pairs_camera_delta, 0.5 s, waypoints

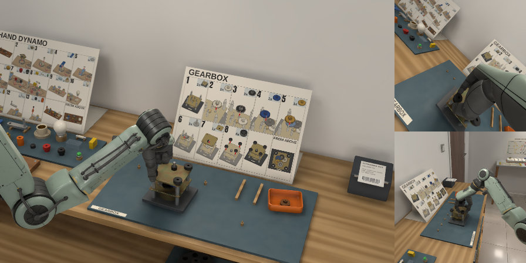R -124 112 1633, -4 84 54, 9 -54 84, 15, tips 19 32 148, 20 80 150, 8 52 89, -13 49 79. Camera 1944, 4 -85 -53

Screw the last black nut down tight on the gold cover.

position x=+1 y=-1 z=+0 rotation rx=+0.6 ry=-13.4 rz=-8.0 grip=-15 thumb thumb_x=+1 thumb_y=+9 thumb_z=-1 index index_x=+1 index_y=-10 index_z=-2 middle middle_x=+0 middle_y=+0 middle_z=-2 ring ring_x=+0 ring_y=+0 ring_z=-2
